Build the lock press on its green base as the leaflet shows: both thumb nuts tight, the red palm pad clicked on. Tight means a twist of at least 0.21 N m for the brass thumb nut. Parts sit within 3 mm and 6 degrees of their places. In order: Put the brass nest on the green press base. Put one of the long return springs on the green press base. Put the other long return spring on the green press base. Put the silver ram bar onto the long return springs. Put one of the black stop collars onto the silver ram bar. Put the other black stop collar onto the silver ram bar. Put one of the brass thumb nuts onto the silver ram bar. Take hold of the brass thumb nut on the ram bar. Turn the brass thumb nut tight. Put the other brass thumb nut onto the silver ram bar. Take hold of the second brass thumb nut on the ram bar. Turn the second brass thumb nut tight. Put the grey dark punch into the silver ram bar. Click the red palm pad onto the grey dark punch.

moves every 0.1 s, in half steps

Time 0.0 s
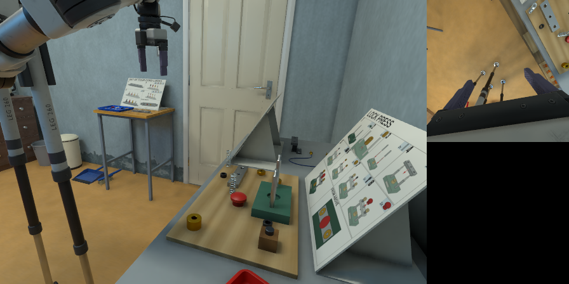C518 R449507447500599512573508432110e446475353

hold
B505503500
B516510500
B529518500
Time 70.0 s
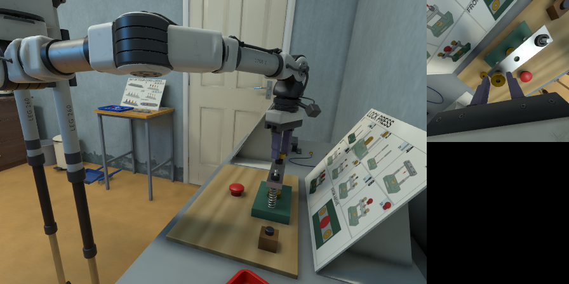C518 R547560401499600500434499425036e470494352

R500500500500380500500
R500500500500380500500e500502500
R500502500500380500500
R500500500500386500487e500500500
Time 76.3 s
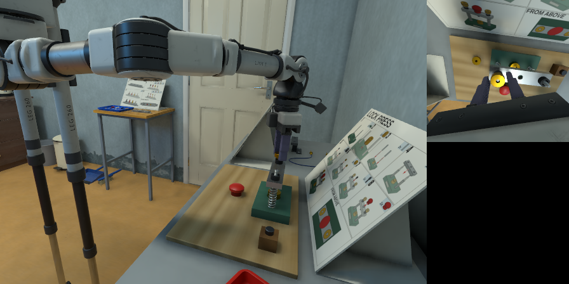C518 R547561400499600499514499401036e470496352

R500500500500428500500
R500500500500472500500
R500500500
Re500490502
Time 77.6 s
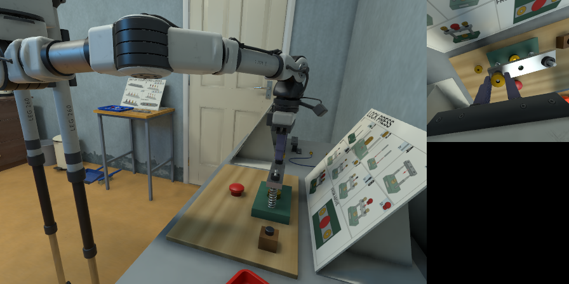C518 R547561400499600499451499413028e470495352

R500500500500620500500
R500500500500622500500e500490502
R500500500500622500500
R500500500500620500500
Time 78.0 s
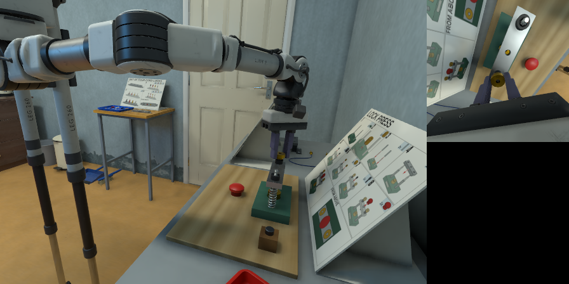C518 R547561400499600500402499482028e470494353

R500500500500620500500e500490502
R500500500498620500500
R500500500498620500500e500490504
R502500500500620500500
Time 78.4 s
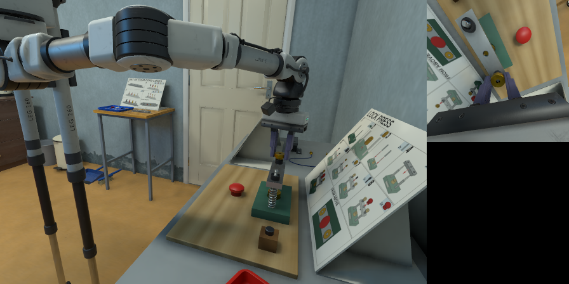C518 R547561400499600500423499564028e470492353

R502500500500622498500e502488504
R502500500500622498500
R502500500500620500500e498484504
R502500500498620500500
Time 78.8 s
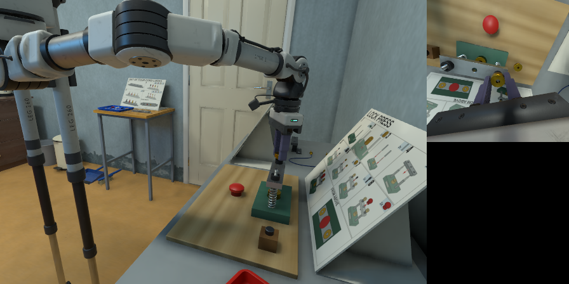C518 R546561400499600500499500600028e470490354

R502500500498620500500
R502500500498620500500e498486506
R502500500498622498500
R502500500498622500500e498482508
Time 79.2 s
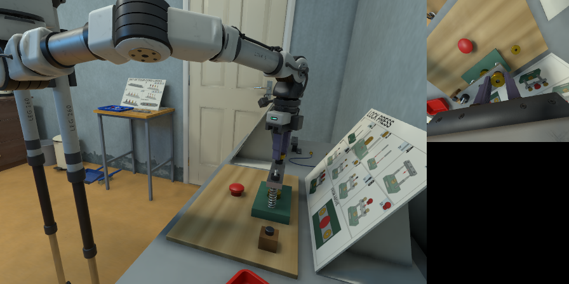C518 R546561400499600500569501573028e470487354

R502500500500620500500
R502500500500620500500e500486508
R502500500500612500510
R502500500500572500508
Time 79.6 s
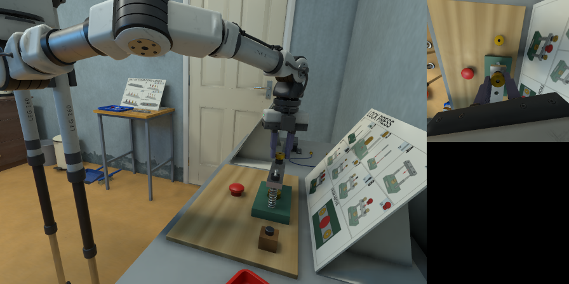C518 R547561400499600500600501496028e470485356

R502500500500528500500
hold
R500500500500500500500
hold
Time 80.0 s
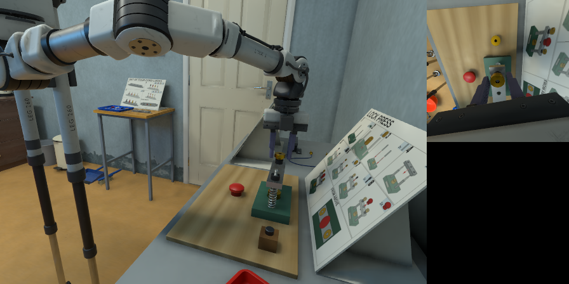C518 R547561401499600500599501484036e470485356

R500500500500492500500
R500500500500452500500e500500500
R500500500500406500500
R500500500500384500500e500512494
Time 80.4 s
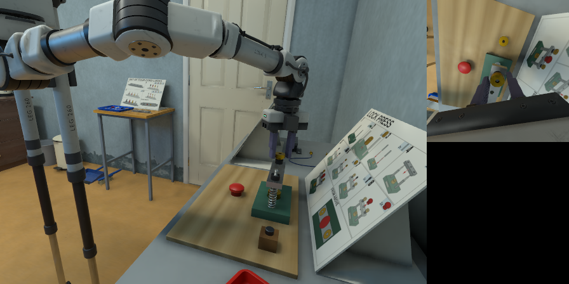C518 R547561401499600500596501528036e470485355

R500500500500380500500
R500500500500380500500e500510496
R500500500500380500500
R500500500500380500500e500510496
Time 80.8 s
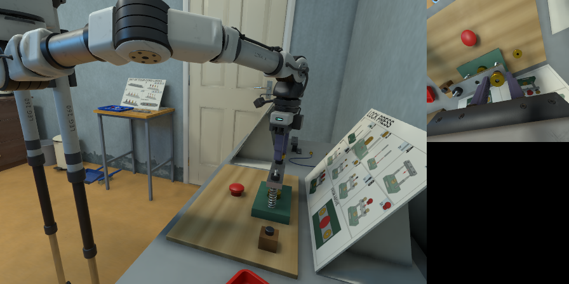C518 R547561401499600500541500591036e470488354

R498500500500380500500
R500500500500378500500e502510498
R500502500500378500500
R500500500498380500500e502508500
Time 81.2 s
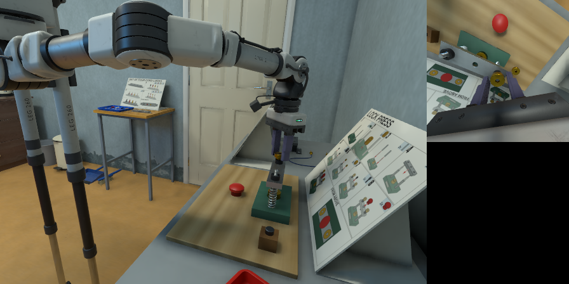C518 R547561401499600500456500590036e470491353

R500500498498380500500
R500500500500380500500e502506500
R500502500500380502500
R500500500500380500500e500506498
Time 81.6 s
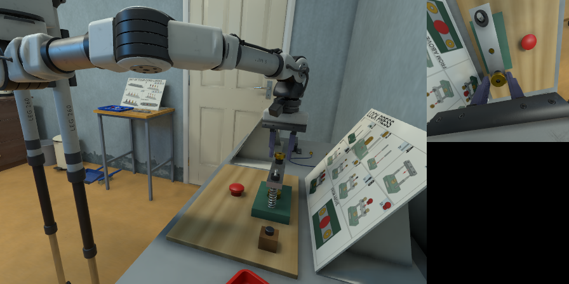C518 R547561401499600499403499524036e470492353

R500500500500380500500
R500498498500380500500e500506498
R500500500500380500500
R500502502500380500500e500504500
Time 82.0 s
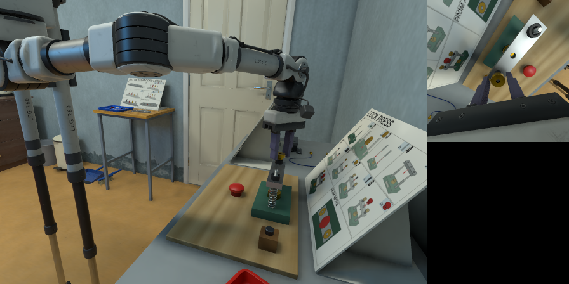C518 R547561400499600500419499442036e470494353

R500502502500378500500
R500500500500378500500e500508498
R500500498500380500500
R500500500500380500500e502506500
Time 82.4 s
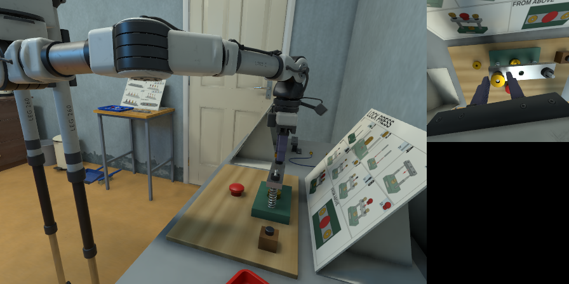C518 R547561400499600499493499400036e470496352

R500500500500388500487
R500500500500428500500
R500500500500472500500
R500500500
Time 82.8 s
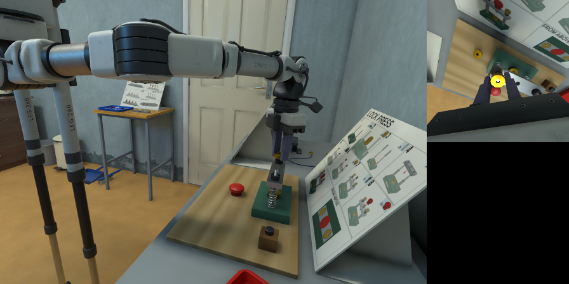C518 R547561400499600499536500407029e470497352

Re500490502
hold
R500500500500500500493
hold
hold
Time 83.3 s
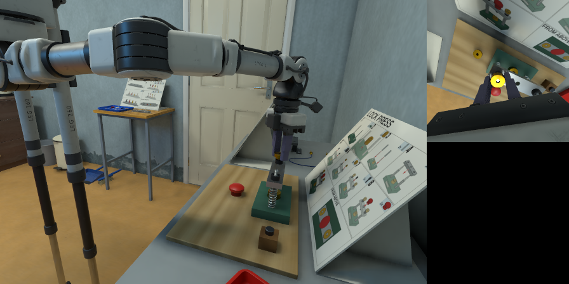C518 R547561400499600499535500407028e470496352

R500500500500548500500
R500500500500598500500
R500500500500620500500e502496502
R500500500500620500500
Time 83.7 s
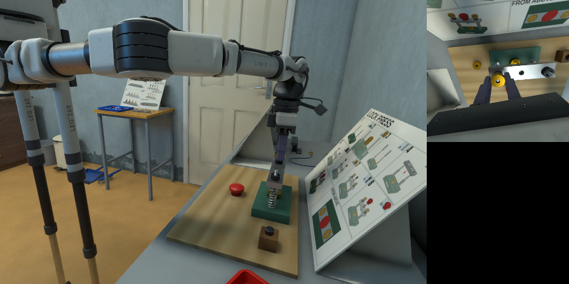C518 R547561400499600499470499404028e470496352

R500500500500620500500e500488502
R500500500500620500500
R500500500500620500500e500490502
R500500500500620500500
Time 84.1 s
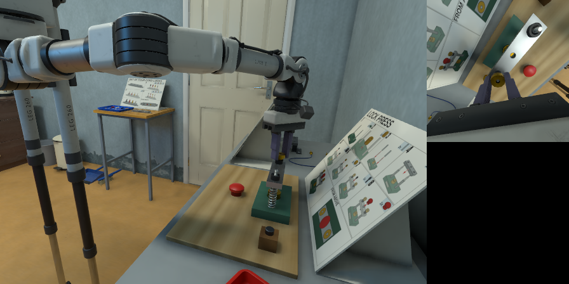C518 R547561400499600500408499461028e470494352

R500500500500620500500e502490504
R500500500500622500500
R500500500500622500500e502490504
R500500500498620500500
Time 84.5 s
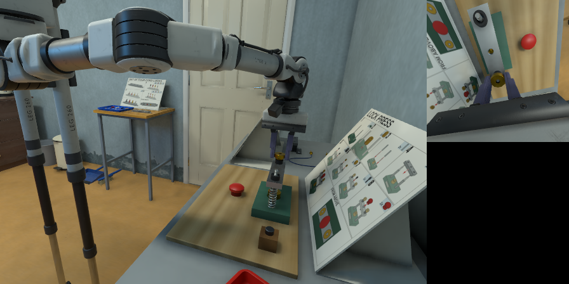C518 R547561400499600500411499546028e470493353

R500500500498620500500e498486504
R502500500500620500500
R502500500500620500500e500490504
R502500500500622500500
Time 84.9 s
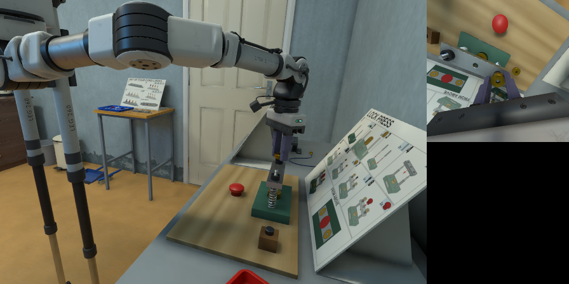C518 R547561400499600500467500594028e470491353

R502500500500622500500e498484504
R502500500498620500500
R502500500498620500500
R502498500498620500500e498486506
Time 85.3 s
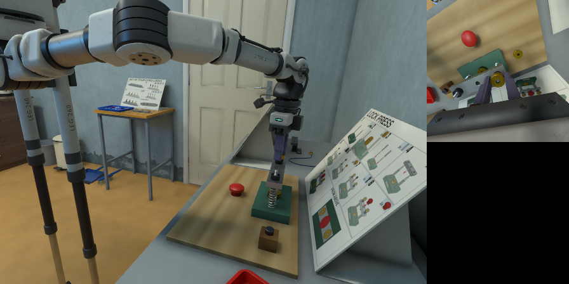C518 R547561400499600500560501580028e470489354

R502498500500622498500
R502498500498622500500e498482508
R502498500500620500500
R502498500500612498510e500482508
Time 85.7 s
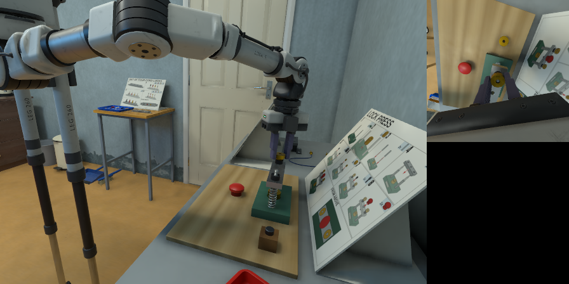C518 R547561400499600500600501506028e470486355

R502498500500572500508
R502498500500528500500
hold
R500500500500492500500
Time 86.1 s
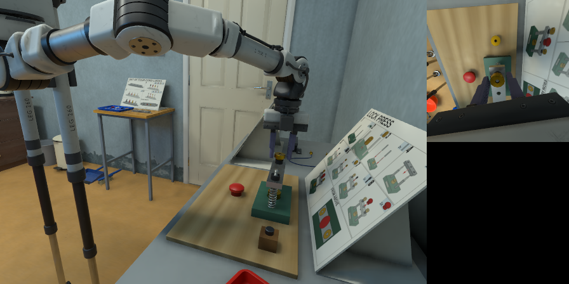C518 R547561401499600500599501484036e470484356

R498500500500452500500
R498502500500406500500e500510494
R500502500500384500500
R500500500500380500500e500514494
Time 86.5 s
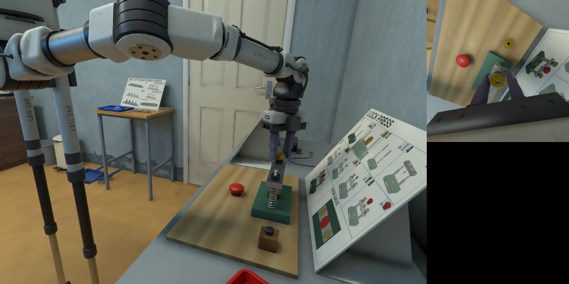C518 R547561401499600500588501547036e470486355

R500500498500380500500
R500500500500380500500e500510496
R500502500500380500500
R500500500500378500500e500510496
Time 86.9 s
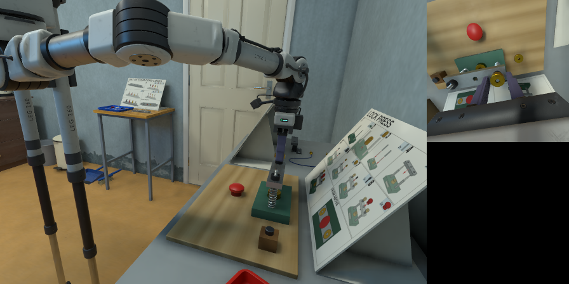C518 R547561400499600500520501598036e470489354

R500500500500378500500
R500500500500380500500e500506498
R500502500500380500500
R500500500500380500500e500508498
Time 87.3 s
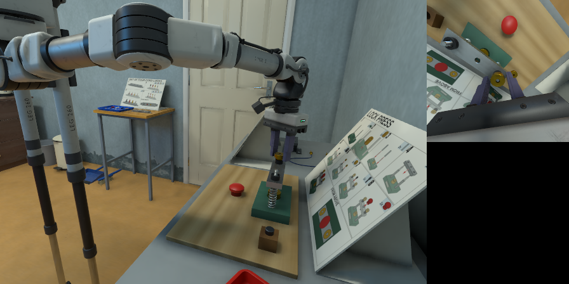C518 R547561401499600500438500578036e470491353

R500500500500380500500
R500500500500380500500e502508500
R500500500500380500500
R500500500498380500500e500506500
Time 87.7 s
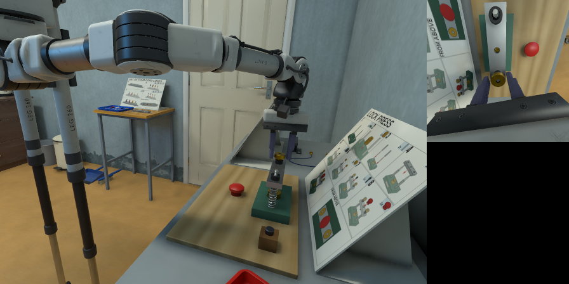C518 R547561400499600500400499503036e470494353

R500500500500380500500
R500500500500378500500e500506498
R500500498500380500500
R500500500500380500500e500502500
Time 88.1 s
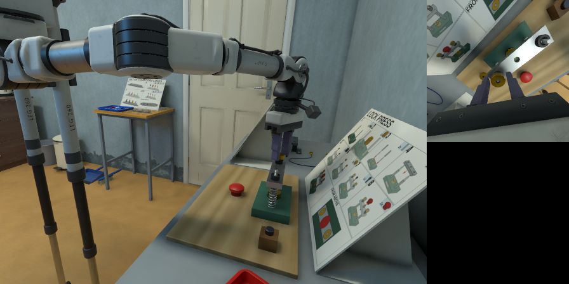C518 R547561400499600499433499425036e470495352

R500502502500380500500
R500500500500378500500e500502500
R500500500500380500500
R500500500500388500482e500506498
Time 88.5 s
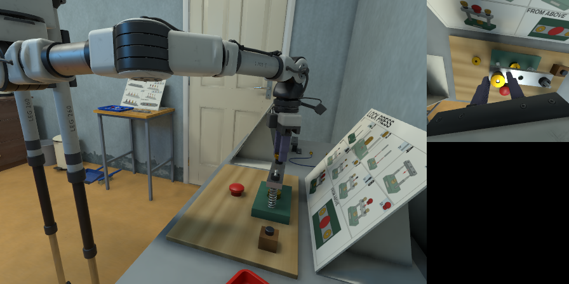C518 R547561400499600499504499400036e470496352

R500500500500428500500
R500500500500472500500
hold
hold
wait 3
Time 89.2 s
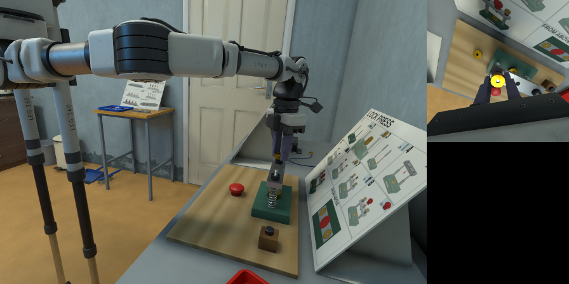C518 R547561400499600499535499406028e470497352

R500500500500546500500
R500500500500592500500e500494502
R500500500500612500500
R500500500500612500500e500492502
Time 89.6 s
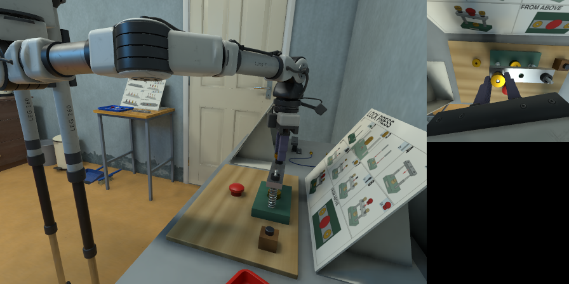C518 R547561400499600499484499401028e470496352

R500500500500612500500
R500500500500614500500e500490502
R500500500500614500500
R500500500500614500500e498490500
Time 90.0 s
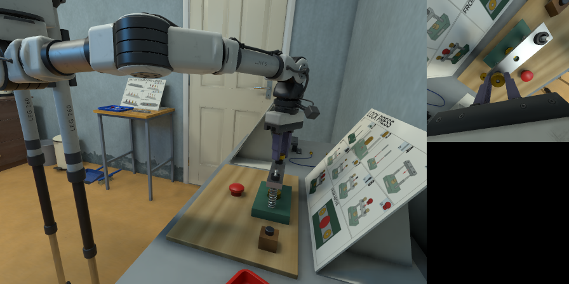C518 R547561400499600500417499444028e470495353

R500500500500614500500
R500500500498614500500
R500500500498614500500e500490504
R500500500500614500500
